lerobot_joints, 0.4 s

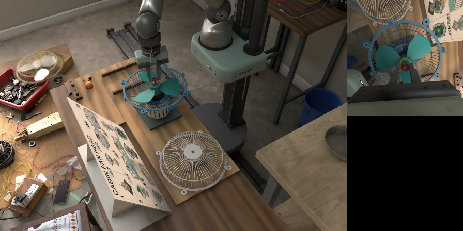R joints 15 25 53 108 -24 58 -29, 451 213 1031, 0 0 -100, 98 -22 0, 23. Torso joints 530. Base. Camera 744 1024 1797, -27 -60 -76, -89 45 -4
{"j1.pos": 15.3, "j2.pos": 25.2, "j3.pos": 53.4, "j4.pos": 108.5, "j5.pos": -23.9, "j6.pos": 58.0, "j7.pos": -29.1, "grip.pos": 21, "t1.pos": 529.8, "forward.pos": 0.0, "left.pos": 0.0, "turn_left.pos": 0.0}

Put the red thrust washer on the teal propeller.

{"j1.pos": 15.1, "j2.pos": 25.6, "j3.pos": 52.9, "j4.pos": 109.1, "j5.pos": -24.5, "j6.pos": 57.0, "j7.pos": -28.8, "grip.pos": 0, "t1.pos": 529.8, "forward.pos": 0.0, "left.pos": 0.0, "turn_left.pos": 0.0}
